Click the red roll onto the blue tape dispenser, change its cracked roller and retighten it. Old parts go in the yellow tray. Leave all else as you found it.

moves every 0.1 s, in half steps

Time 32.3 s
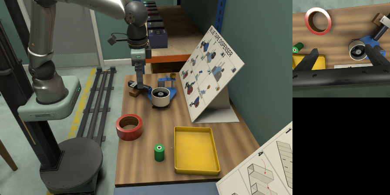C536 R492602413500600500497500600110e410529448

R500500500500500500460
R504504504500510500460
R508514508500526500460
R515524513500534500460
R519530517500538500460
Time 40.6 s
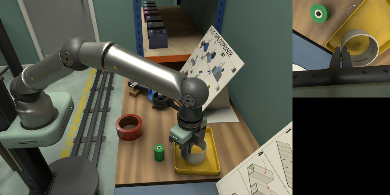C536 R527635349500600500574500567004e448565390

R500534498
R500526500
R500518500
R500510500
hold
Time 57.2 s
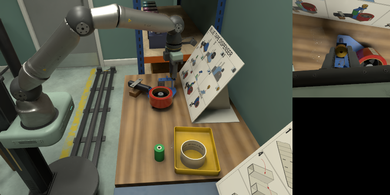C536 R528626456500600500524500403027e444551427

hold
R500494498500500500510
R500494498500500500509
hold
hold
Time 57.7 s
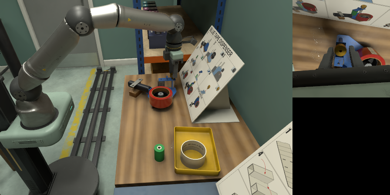C536 R528625456501600500524500403036e443551427

R500504502500508502500
R498502502500546502500
R500502500500588500500
R500500500500606500500
R500500500500610500500
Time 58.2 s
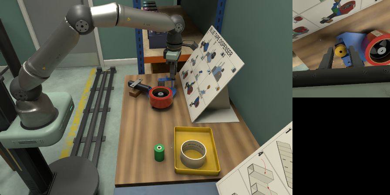C536 R528625456500600500459500409036e443550430

R500500502500610500500
R498500502500608500500
R500502500500608500500
R500500500500610500500
R500500500500610500500
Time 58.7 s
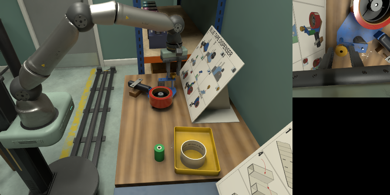C536 R528625456500600500401500490036e441550436

R500500498500610500500
R500500500500610500500
R500500500500608500500
R500502500500608502500
R500502500500610502500
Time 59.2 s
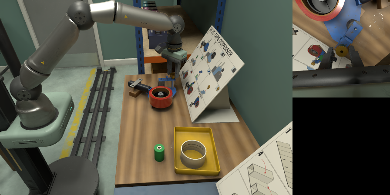C536 R528625456500600500441500581036e440550441

R500500500500610500500
R498500500500608500500
R500500500500610500500
R500502500500610500500
R500500500500608500500
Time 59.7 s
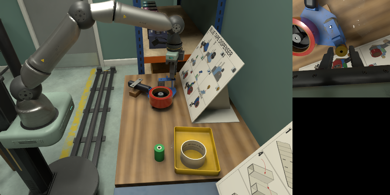C536 R528626456500600500541500591036e439551447

R500500500500610500500
R500500500500610500500e497510528
R500500500500608500500
R500502500500610500500
R500500500500610500500
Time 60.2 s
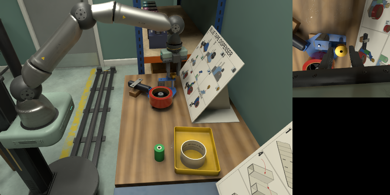C536 R528626456500600500599500510036e439553454

R500500500500608500500
R500500500500610500500
R500502500500610500500
R500500500500608500500
R500500500500608500500
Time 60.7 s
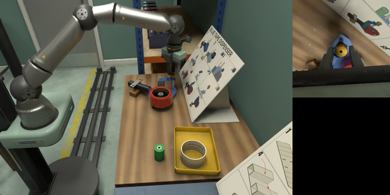C536 R528626456500600500559500419036e438556459

R500500500500602500500e499516526
R500502500500564500500
hold
hold
R500498500500500500464
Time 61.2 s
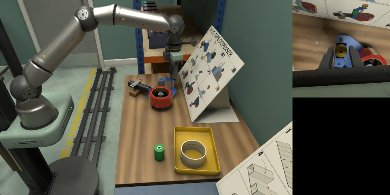C536 R528626456500600500523500403030e438558463

hold
hold
hold
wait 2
R500500500500452500500
R500500500500406500500
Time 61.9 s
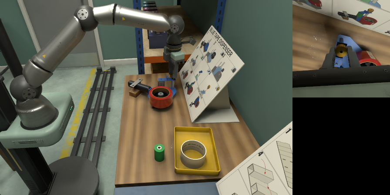C536 R528626456500600500556500417027e438557461

R500500500500392500500
R500500500500392500500
R500498500500390500500
R500498500500390500500
R500498500500390500500
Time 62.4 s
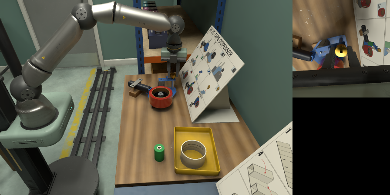C536 R528626456500600500600500506027e439553454

R500498500500390500500
R500498500500390500500
R500498500500392500500e501492482
R500498500500392500500
R500498500500390500500
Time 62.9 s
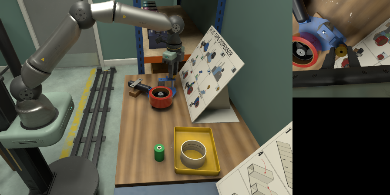C536 R528626456500600500554500584027e439551450

R500498498500390502500
R500498498500390502500
R500498498500392500500
R500496500500392500500
R500496500500390500500
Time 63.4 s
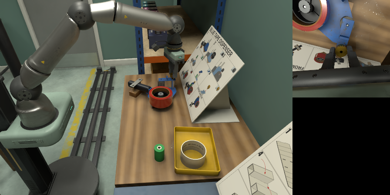C536 R528626456500600500454500589027e440550443

R500496498500390500500
R500496498500390500500e503498484
R500496498500390500500
R500496498500390500500
R500496498500390500500
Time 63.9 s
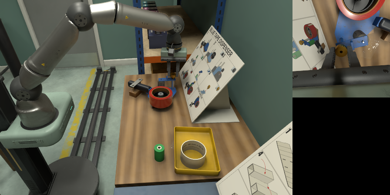C536 R528626456500600500400500493027e441550436

R500496498500392500500
R500496498500392500500
R500496498500390500500
R500496498500390500500
R500496498500392500500
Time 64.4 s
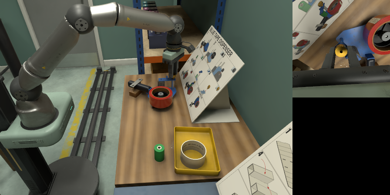C536 R528625456500600500447500416027e442550431

R500494498500392500500
R500494498500390500500
R500494498500398500500
R500494498500436500500
hold
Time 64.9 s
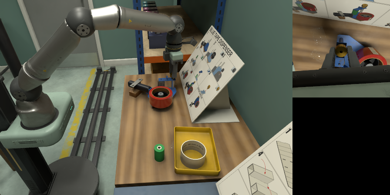C536 R528625456500600500524500403027e444551425

hold
hold
R500494500500500500510
R500494500500500500509
hold
R500502500
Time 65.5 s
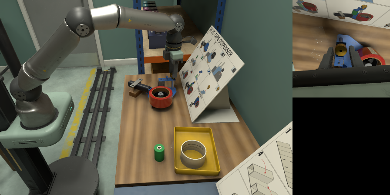C536 R528624456500600500524500403036e444551425

R500502500500526500500
R500502500500570500500
R500502502500600500500
R500500500500610500500e491494528
R498500500500610500500
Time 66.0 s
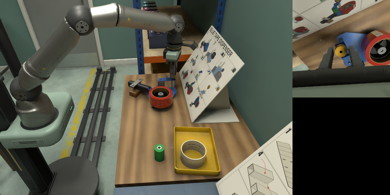C536 R528625456500600500459500409036e443550430

R498500502500608500500
R500500500500608500500
R500500500500610500500
R500500500500610500500
R500500500500608500500
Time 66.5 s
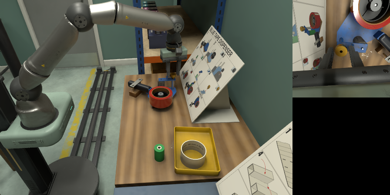C536 R528625456500600500401500490036e441549436

R500500500500608500500
R500502500500610500500
R500502500500610502500
R500500500500608502500
R500500500500610500500
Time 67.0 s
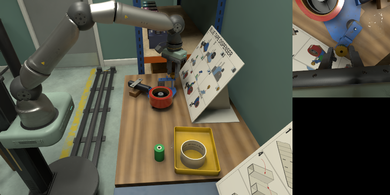C536 R528625456500600500441500581036e440550441

R500500500500610500500e493502528
R500500500500610500500
R500502500500608500500
R500500500500608500500
R500500500500610500500
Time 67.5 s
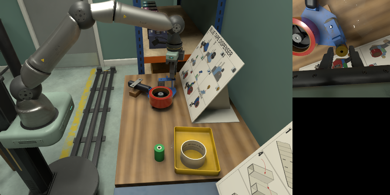C536 R528625456500600500550500587036e439551449

R500500500500610500500
R500502500500610500500
R500502500500608500500
R500500500500608500500
R500500500500610500500
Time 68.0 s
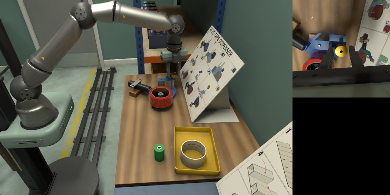C536 R528625456500600500599500511036e439553454

R500500500500610500500
R500500500500610500500e497516528
R500500500500610500500
R500502502500608500500
R500502498500608500500
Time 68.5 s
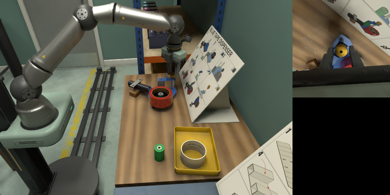C536 R528625456500600500558500419036e438557460

R500500500500584500500
R500500502500540500500
R500500500
hold
R500500498500500500464
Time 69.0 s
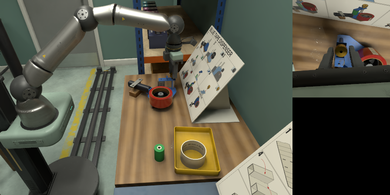C536 R528625456500600500524500403036e438558462

hold
hold
hold
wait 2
R500500500498452500500
R500500500498406500500
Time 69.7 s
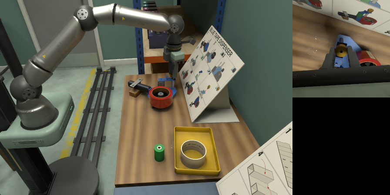C536 R528625456500600500547500412027e438557462

R500500500500392500500
R500500500500392500500
R500500500500390500500
R500498500500390500500e501490484
R500498500500390500500
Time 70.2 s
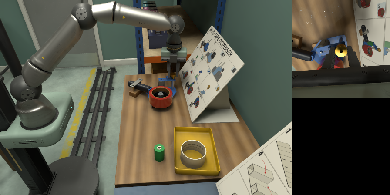C536 R528625456500600500600500496027e438554456

R500498500500390500500
R500498500500390500500
R500498500500392500500
R500498500500392500500
R500498500500390500500
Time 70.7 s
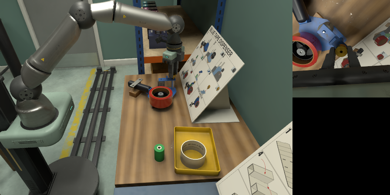C536 R528625456500600500544500590027e439551448

R500498500500390500500
R500498498500390500500
R500498498500390500500
R500498498500390500500
R500496498500392500500
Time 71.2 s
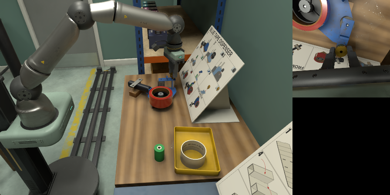C536 R528625456500600500445500583027e440550441

R500496498500392500500e503498486
R500496498500390500500
R500496498500390500500
R500496498500390500500
R500496498500390500500
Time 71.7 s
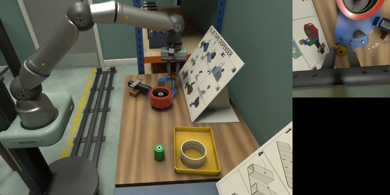C536 R528625456500600500400500504027e441550437

R500496498500392500500
R500496498500392500500
R500496498500390500500
R500496498500390500500
R500496498500392500500
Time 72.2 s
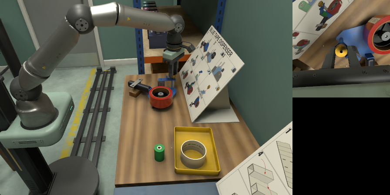C536 R528625456500600500447500415027e443550431

R500494498500392500500
R500494498500390500500
R500494498500398500500
R500494498500438500500
R500494500500478500500
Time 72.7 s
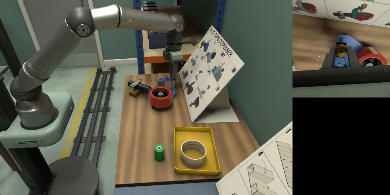C536 R528625456500600500524500403027e444551426

hold
hold
R500494498500502500510
R500494498500502500509
hold
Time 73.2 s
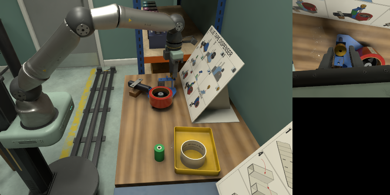C536 R528624456500600500524500403036e444551425

R500502502500500500500
R500502502500506500500
R500502500500546500500
R500502500500588500500
R498500502500606500500
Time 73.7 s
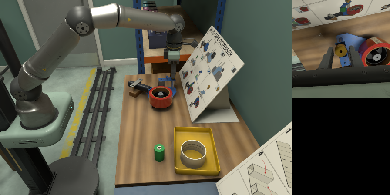C536 R528625456500600500469500405036e443550429

R500500500500610500500
R500500500500610500500
R500502500500608500500e491496528
R500500500500608500500
R500500500500610500500
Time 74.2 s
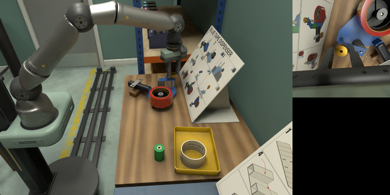C536 R528625456500600500405500469036e442550434

R500500498500610500500
R500500500500610500500
R500500502500608500500
R500500500500608500500
R500502500500610502500
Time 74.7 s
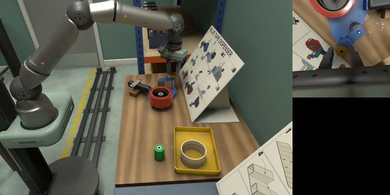C536 R528625456500600500426500567036e440549440

R500502500500610502500
R500500500500610500500
R500500500500610500500
R500500500500608500500
R500502500500608500500
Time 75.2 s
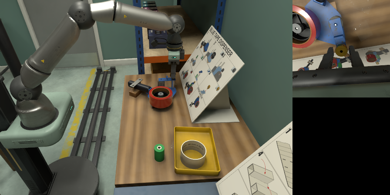C536 R528625456500600500521500598036e440550446

R500500500500610500500e495508528
R500500500500610500500
R500500500500608500500
R500500500500608500500
R500502500500610500500
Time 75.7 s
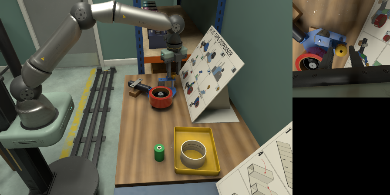C536 R528625456500600500598500520036e439553453

R500500500500610500500
R500500500500608500500
R500502500500608500500
R500502500500610500500
R500500500500610500500e499514528
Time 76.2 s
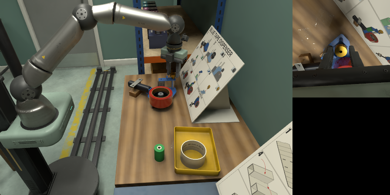C536 R528625456500600500574500433036e438555458

R500500500500610500500
R500502500500602500500
R500500500500562500500
R500500502500520500500
hold
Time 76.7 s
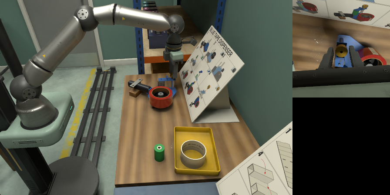C536 R528625456500600500524500403036e438558462

R500500498500500500464
hold
hold
hold
hold
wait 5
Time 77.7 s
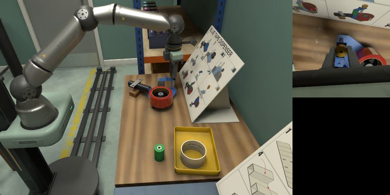C536 R528625456500600500524500403027e438558462

R500500500500454500500
R500500500500408500500
R500500498500394500500
R500500498500394500500
R500500498500394500500
